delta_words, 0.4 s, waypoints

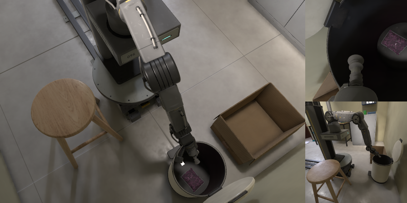R 199 1095 159, 43 67 -61, -84 54 1, 40. Camera 1472, 0 92 38, 100 0 0

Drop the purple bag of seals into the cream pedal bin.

R left 30 up 70 away 40 tipaway 0
